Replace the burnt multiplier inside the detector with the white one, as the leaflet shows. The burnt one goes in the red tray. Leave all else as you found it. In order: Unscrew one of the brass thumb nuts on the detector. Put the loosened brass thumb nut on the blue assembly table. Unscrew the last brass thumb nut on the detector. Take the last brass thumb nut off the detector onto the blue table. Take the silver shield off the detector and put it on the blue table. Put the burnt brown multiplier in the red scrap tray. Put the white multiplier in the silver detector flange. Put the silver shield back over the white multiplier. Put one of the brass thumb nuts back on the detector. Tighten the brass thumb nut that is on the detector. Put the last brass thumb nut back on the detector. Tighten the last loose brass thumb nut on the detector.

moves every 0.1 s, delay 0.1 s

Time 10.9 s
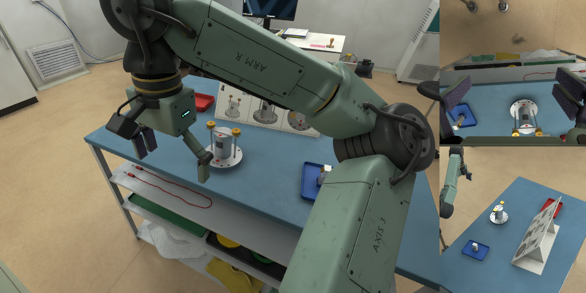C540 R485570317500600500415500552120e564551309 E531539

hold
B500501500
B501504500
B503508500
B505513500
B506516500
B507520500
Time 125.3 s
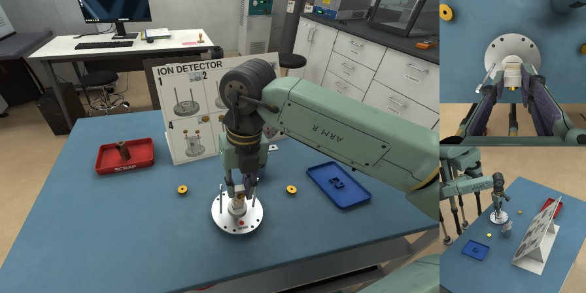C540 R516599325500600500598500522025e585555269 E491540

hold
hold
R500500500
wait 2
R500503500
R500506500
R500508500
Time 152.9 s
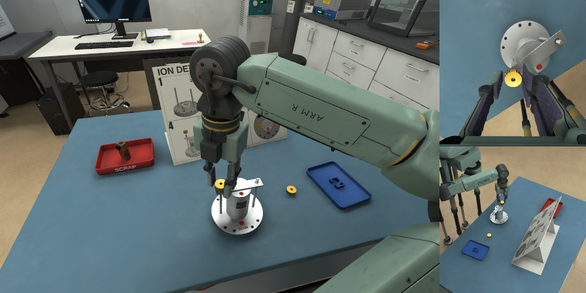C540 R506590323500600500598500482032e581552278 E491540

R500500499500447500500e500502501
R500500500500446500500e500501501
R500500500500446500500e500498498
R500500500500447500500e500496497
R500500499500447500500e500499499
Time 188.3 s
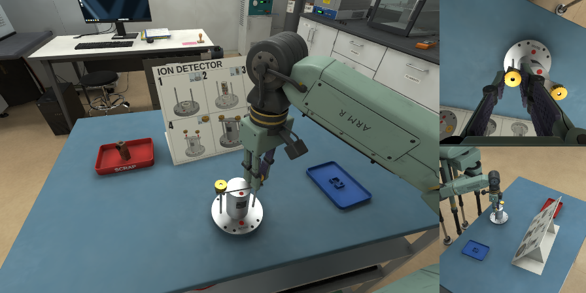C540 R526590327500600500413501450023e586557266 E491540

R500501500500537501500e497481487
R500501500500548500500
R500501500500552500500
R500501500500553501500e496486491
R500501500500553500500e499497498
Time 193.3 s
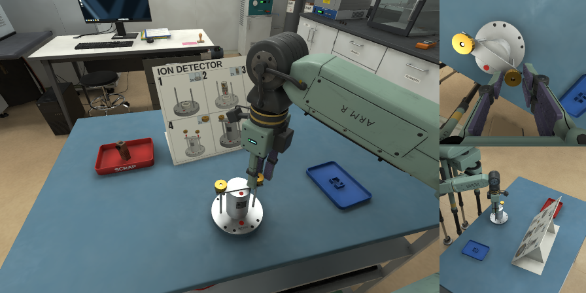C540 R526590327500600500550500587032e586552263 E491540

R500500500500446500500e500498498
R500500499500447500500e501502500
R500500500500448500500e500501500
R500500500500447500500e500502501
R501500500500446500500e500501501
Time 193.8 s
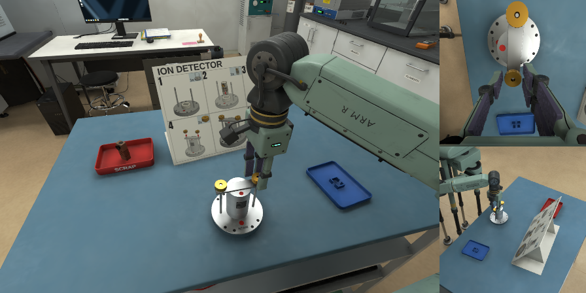C540 R526589327500600500454500589032e586552263 E491540

R501500500500447500500e500497498
R500500500500448500500e500500500
R500500500500447500500e500501501
R500500501500446500500e500501501
R500500501500447500500e500503503
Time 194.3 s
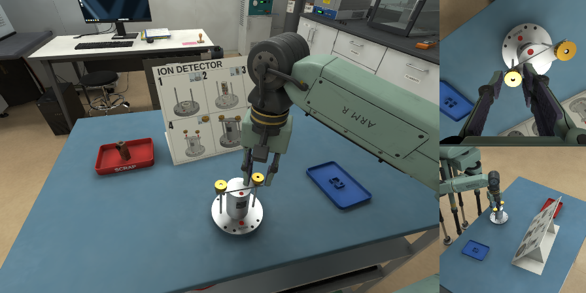C540 R527590327500600500400500510032e586553263 E491540

R500500500500447500500
R500500500500451500500e501507505
R500501500500470500500e499495498
R500500500500489499500
hold
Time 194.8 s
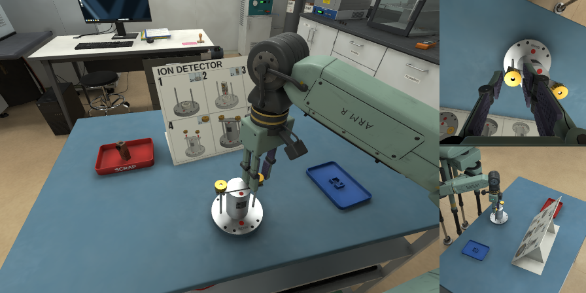C540 R526590327500600500416500446032e586555265 E491540

R500500500500500500500
R500500500500502500487
R500500500500511500500
R500500500500523500500
R500499500500537500500e496480487
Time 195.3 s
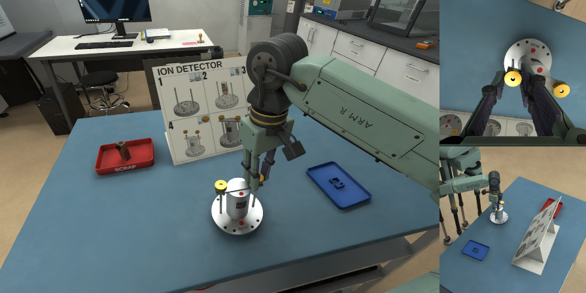C540 R526590327500600500408500461024e586553263 E491540

R500499500500548500500
R500499500500553500493e495484491
R500499500500553500504e500498498
R500499500500553500500e500498498
R500499500501554500500e500500499
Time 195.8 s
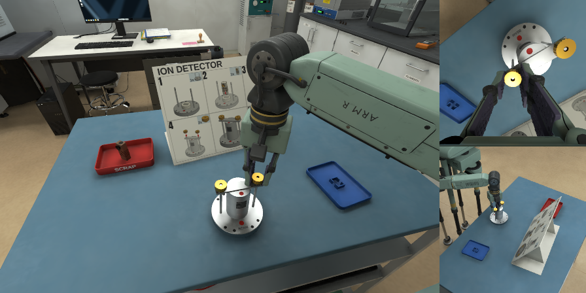C540 R526590327500600500414500552023e584546260 E491540

R500499500500553500500e501502500
R500499500500554500500e499498499
R500499500500554500500e500499499
R500499500500554500500e501502501
R500499500500554500500e500501501
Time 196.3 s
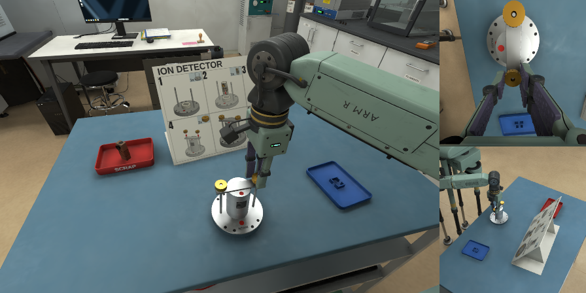C540 R526590327500600500497500600023e584546260 E491540

R500499500500554500500e500500500
R500499500500554500500e500500500
R499499500500553500500e500499500
R499499500500553500500e499499501
R499499500500553500500e500500501
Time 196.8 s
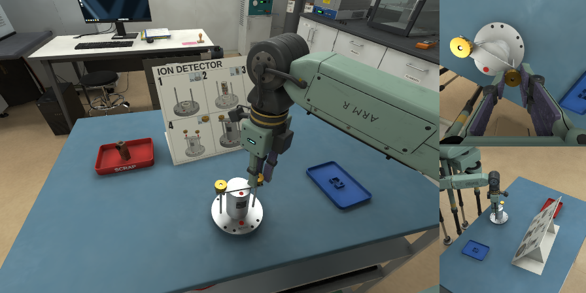C540 R526590327500600500582500557023e584546260 E491540

R500499500500553500500e500500500
R499499500500554500500e500499500
R499499500500554500500e499499501
R499499500500553500500e499499501
R499499500500553500500e500500501
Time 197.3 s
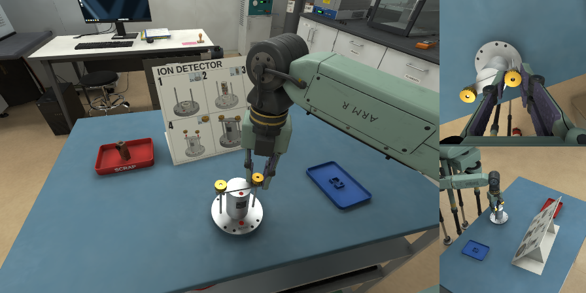C540 R526590327500600500592500461023e584546260 E491540

R500499500500553500500e500500500
R500499500500553500500e499499500
R500499500500554500500e500500501
R499499500500553500500e501503503
R500499500500554500500e499498500
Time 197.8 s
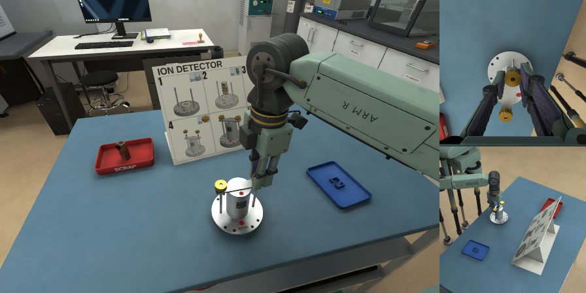C540 R526590327500600500518500402023e584547260 E491540

R500499500500554500500e499497498
R500499500500549500500e499498499
R500499500500531500500
hold
hold
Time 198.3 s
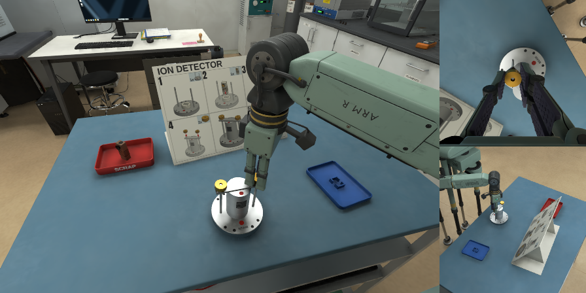C540 R526590327500600500452500412023e584545259 E491540

hold
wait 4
R500498500500489500515
R500498501500476500509e505515509
R499498500500462500500
R499499499500453500500e504515509
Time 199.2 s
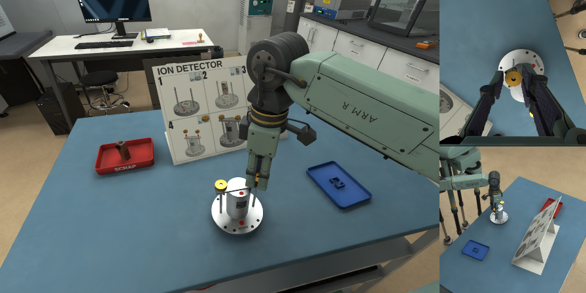C540 R526589327500600500483500401032e585550262 E491540

R500501500500448500500e502510506
R500500500500447500500e500502502
R500500500500447500500e499497499
R500500500500447500500e500500500
R500500500500447500500e500500500
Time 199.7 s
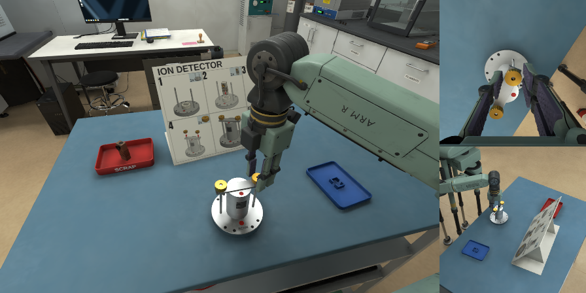C540 R526590327500600500579500439032e586552263 E491540

R499500500500446500500e500502502
R500500499500447500500e500501501
R500500500500447500500e499497498
R500500500500446500500e500499499
R500500499500447500500e500501501
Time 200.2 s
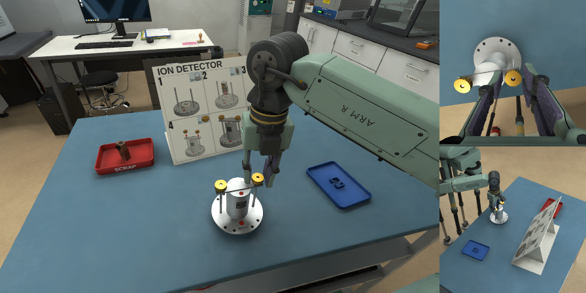C540 R526589327500600500597500523032e586552263 E491540

R500500500500446500500e500497498
R500500500500447500500e500500500
R500500500500448500500e500502501
R500500500500448500500e500501500
R501500500500446500500e500499499
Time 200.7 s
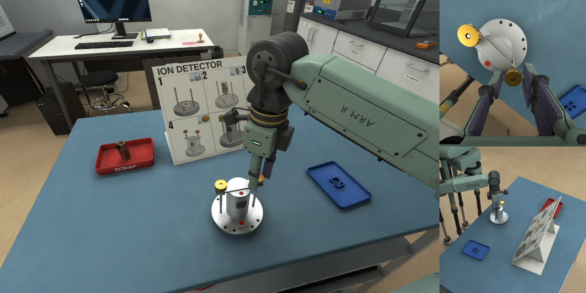C540 R526589327500600500533500594032e586552263 E491540

R501500500500447500500e500499499
R500500500500446500500e500499499
R500500500500447500500e501504502
R500500500500447500500e501501500
R500500500500446500500e499497499
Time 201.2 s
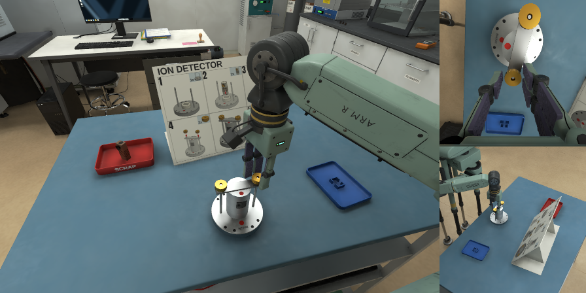C540 R526590327500600500439500579032e586553263 E491540

R500500500500447500500e500500500
R500500500500447500500e500500500
R500500501500446500500e500497498
R500500500500448500500e500501501
R500500500500447500500
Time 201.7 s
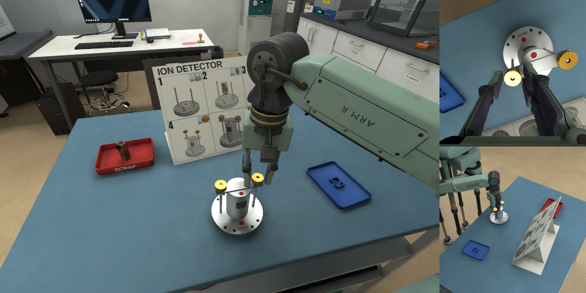C540 R527590327500600500402500482032e586553263 E491540

R500500500500451500500e503522514
R500500500500469500500
R500500500500489500500
R500500500500498500500
hold
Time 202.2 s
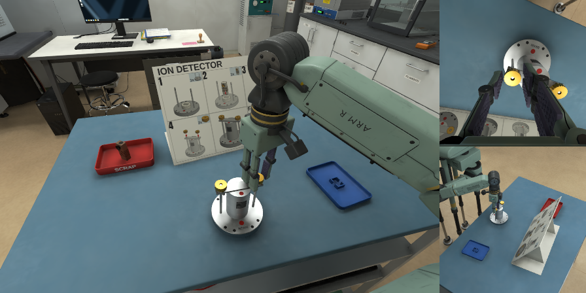C540 R526590327500600500415500447032e587559267 E491540

R500500500500502500487
R500501500500511500500
R501501500500523500500
R501500500500537500500e496479488
R500500500500548499500
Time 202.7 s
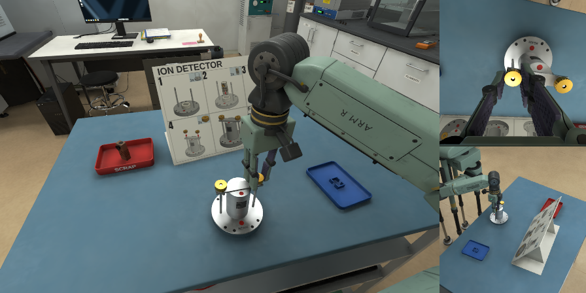C540 R527590327500600500403500477024e586554264 E491540

R500500500500552500500
R500500500500553500493e495481489
R500500500500554500504e496487493
R500500500500553500500e498495498
R500500500500553500500e500501501
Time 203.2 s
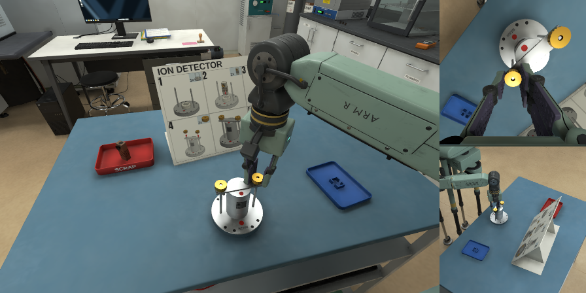C540 R526590327500600500426500568023e584546259 E491540

R500500500500554500500e499498500
R500500500500553500500e499499501
R500500500500552500500e500503502
R500500500500553500500e500502502
R500500500500553500500e500501502
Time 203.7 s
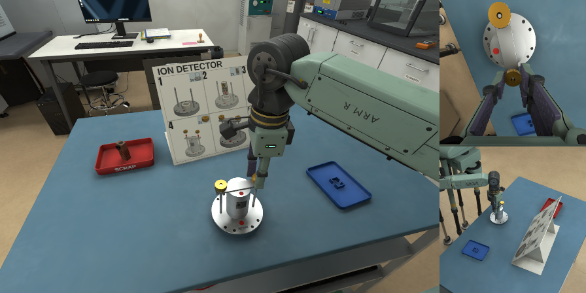C540 R526590327500600500516500599023e584546259 E491540

R500500500500553500500e499500502
R500500500500554500500e499500501
R500500500500553500500e499500501
R500500500500553500500e500501502
R500500501500553500500e500499501
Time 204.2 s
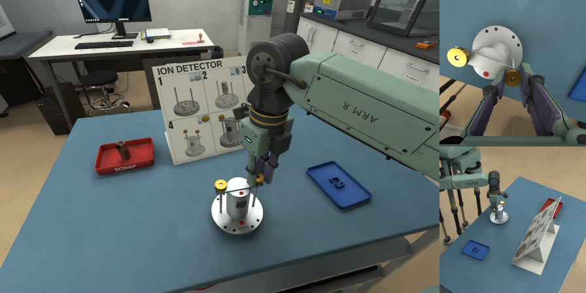C540 R526590327500600500592500540023e584546260 E491540

R500500501500553500500e500499500
R500500501500553500500e500500501
R500500501500554500500e499497498
R500500501500553500500e499498499
R500500501500553500500e501502501
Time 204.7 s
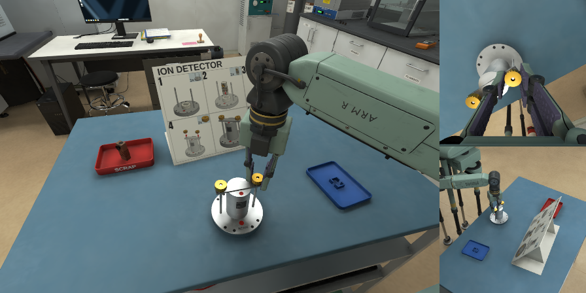C540 R526590327500600500578500438023e584545260 E491540

R500500501500553500500e500498499
R500500501500553500500e501500499
R500500501500553500500e502504501
R500500501500554500500e500499499
R500500501500553500500e500497497
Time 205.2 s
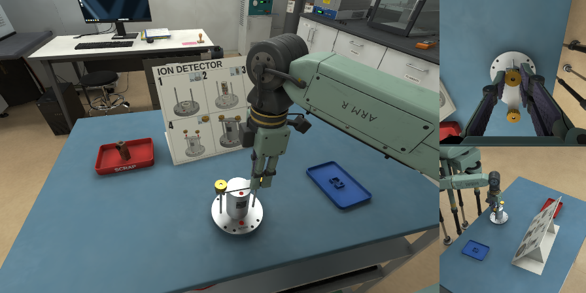C540 R526590327500600500500500400023e584546260 E491540

R500500500501549500500e500501499
R500500500501532500500e501503501
hold
R500500501500502500500
hold
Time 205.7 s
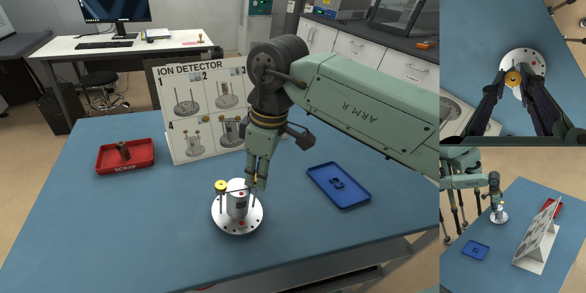C540 R526590327500600500455500411023e584546260 E491540

hold
R500500501500488500515
R500500501500476500509
R500500500500462500500
R499499500500452500500e503512507
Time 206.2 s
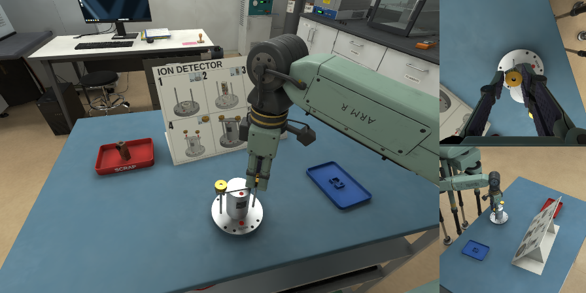C540 R526590327500600500486500401032e585551262 E491540

R500500500500448500500e502508504
R500500500500447500500e501503501
R500500500500446500500e500500500
R499500499500447500500e501503501
R499500499500448500500e500500500
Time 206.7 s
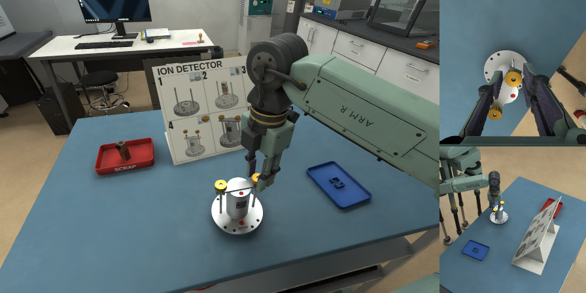C540 R526590327500600500574500433032e586553264 E491540

R500500500500447500500e499496498
R500500500500446500500e500501501
R500500500500446500500e501501499
R500500500500448500500e501502500
R500500499500448500500e501501499
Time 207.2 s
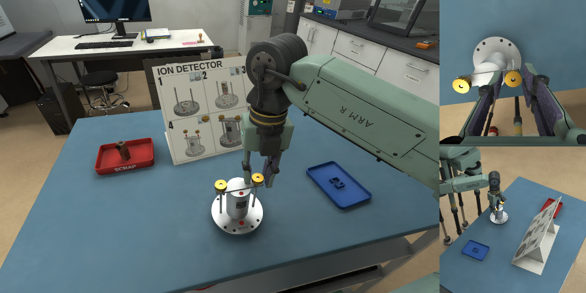C540 R526590327500600500597500525032e586553264 E491540

R500500500500446500500e500497497
R500500500500447500500e500499499
R500500499500447500500e500502501
R500500500500447500500e500501500
R501500500500448500500e500499499
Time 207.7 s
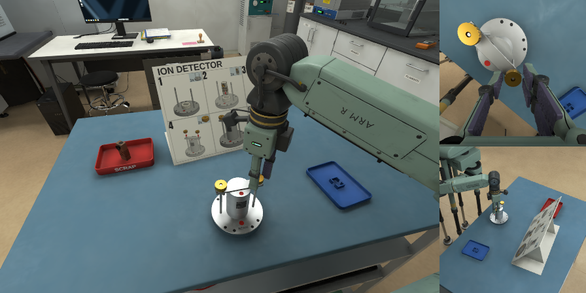C540 R526590327500600500531500595032e586553263 E491540

R501500500500447500500e500498498
R500500500500447500500e500499499
R500500500500448500500e500503502
R500500500500447500500e500501501
R500500500500447500500e498495499
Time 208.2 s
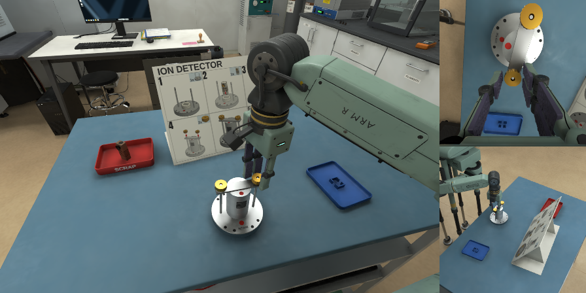C540 R526590327500600500437500578032e586553263 E491540

R500500500500448500500e500500501
R501500500500447500500e500500500
R501500501500447500500e500502502
R500500500500446500500e499501502
R499500500500447500500
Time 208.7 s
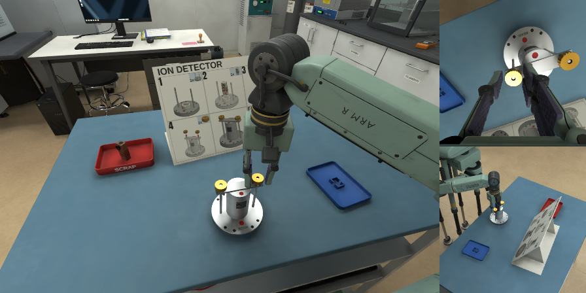C540 R527590327500600500401500490032e586553263 E491540

R500500500500451500500e503518511
R500500501500469500500
hold
R500500500
hold
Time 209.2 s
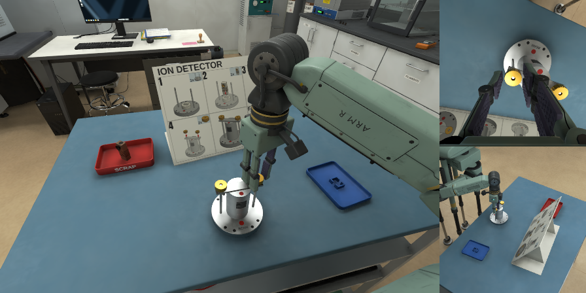C540 R527590327500600500416500446032e587558267 E491540

hold
hold
R500501500
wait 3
R500500500500511500487
R500500499500524500500
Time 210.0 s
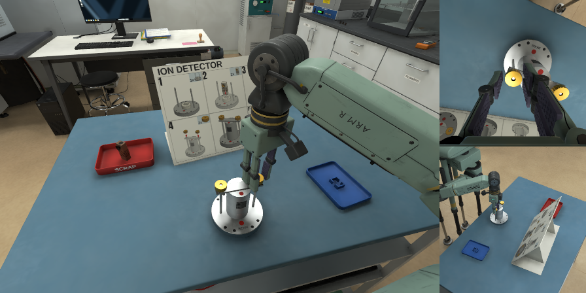C540 R527590327500600500412500452032e587558266 E491540

R500500499500537500500
R500500500500547500500e494474485
R500500500500551500500
R500500500500553499500e494480490
R500500500500554499494e498491496
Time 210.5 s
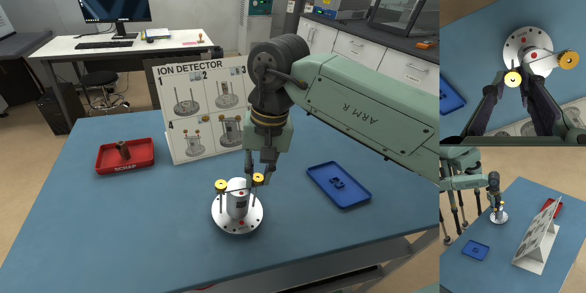C540 R526590327500600500406500533023e584546260 E491540

R500500500500554500500e500499499
R500500500500554500500e500500500
R500500500500553500500e500500500
R500500500500553500500e500500500
R500500500500553500500e500501500
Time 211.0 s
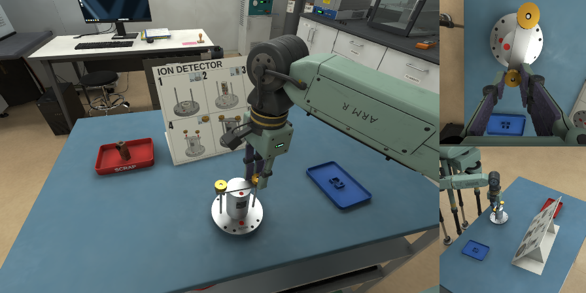C540 R526591327500600500477500597023e584546259 E491540

R500500500500553500500e500500500
R500500500500553500500e500500500
R500500500500552500500e500500501
R500500500500553500500e500500500
R500500500500553500500e500501501
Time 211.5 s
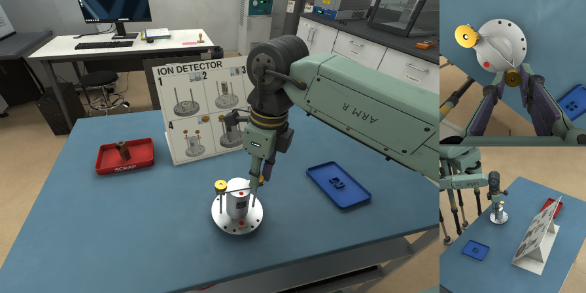C540 R526591327500600500569500573023e584546259 E491540

R500500500500553500500e499500501
R500500500500553500500e499499500
R500500500500554500500e500500500
R500500500500554500500e500500501
R499500500500554500500e500500501
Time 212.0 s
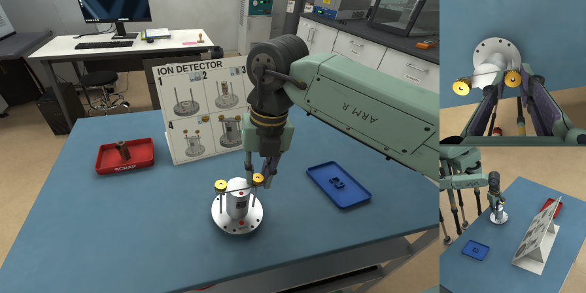C540 R526591327500600500598500482023e584546260 E491540

R499500500500553500500e500500501
R499500500500553500500e500500501
R500500500500554500500e500500500
R500500500500553500500e499500501
R499500500500554500500e500500500
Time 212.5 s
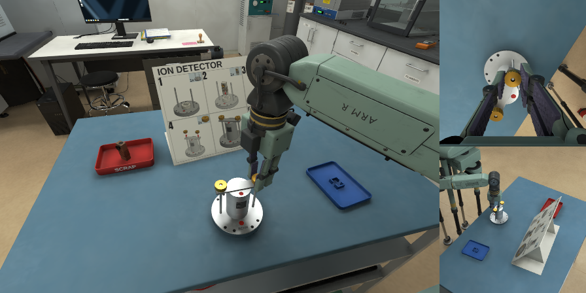C540 R527591327500600500539500408023e584546260 E491540

R499500500500553500500e500499500
R499500500500553500500e500499500
R500500500500550500500e500500500
R500500501500532500500
hold
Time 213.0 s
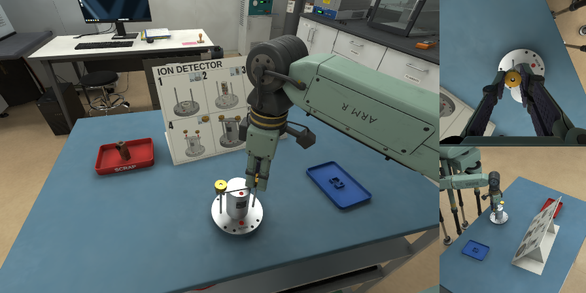C540 R527591327500600500455500411023e584546259 E491540

hold
hold
R499500501500489500514
R499500501500476500509e505515508
R499500501500461501500
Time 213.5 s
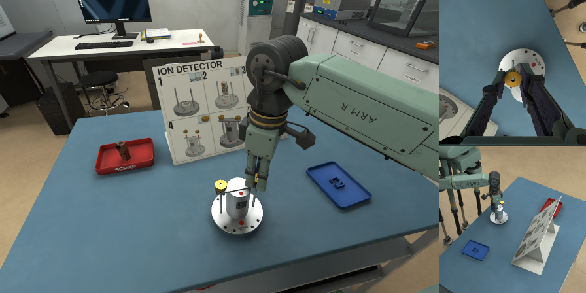C540 R526591327500600500469500405028e585548261 E491540

R500500500500450500500e504514507
R500500500500447500500e502506503
R500500499500446500500e500502502
R500500500500446500500e500501501
R500500500500446500500e500500500
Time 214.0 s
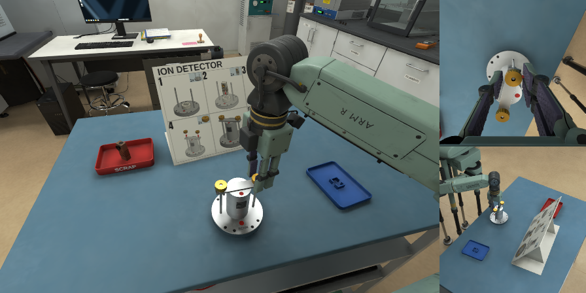C540 R526591327500600500562500422032e586553263 E491540

R499500500500446500500e500499500
R500500499500447500500e500499499
R500500499500445500500e501503501
R500500500500445500500e500501500
R500500500500445500500e499497498
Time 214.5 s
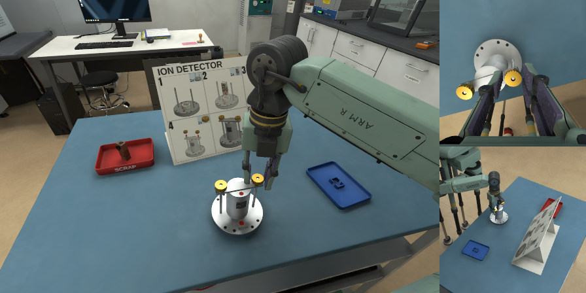C540 R526591327500600500599500511032e586553264 E491540

R500500500500446500500e500500500
R500500500500445500500e501501500
R500500500500445500500e500498498
R500500499500446500500e501501499
R501500499500446500500e500500499
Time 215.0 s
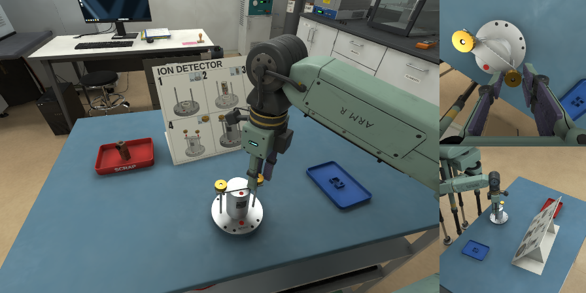C540 R526590327500600500543500590032e586553263 E491540

R501500500500445500500e500497497
R500500500500445500500e500501501
R500500500500445500500e500501501
R500500500500450500500e501505503
R500500500500468500500
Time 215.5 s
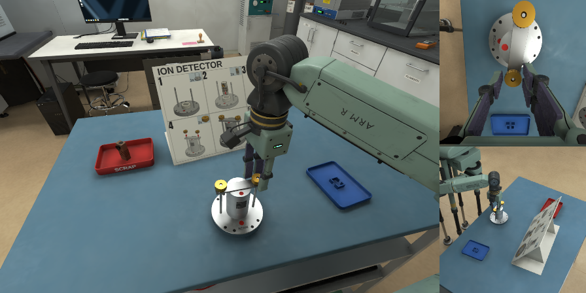C540 R526591327500600500448500586032e586553263 E491540

R500500501500488500500
hold
R500500500
R500500500500502500486
R500500500500511500500
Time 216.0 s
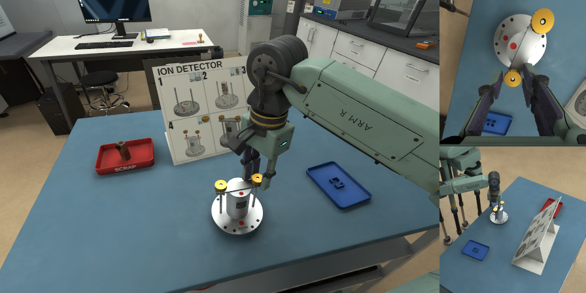C540 R526591327500600500440500580032e586555264 E491540

R500500499500523500500
R500500499500537500500
R499500500500548500500e492473485
R500500500500553500500e495483491
R500500500500552500492e500499499
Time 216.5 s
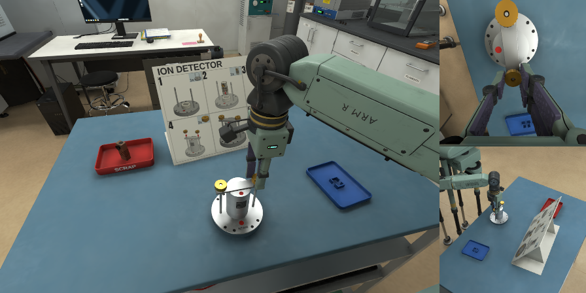C540 R526591327500600500507500600023e584546259 E491540

R500500500500552500500e499498499
R499500500500552500500e499499500
R500500500500553500500e501503502
R500500500500553500504e500499500
R500500500500553500500e500499500
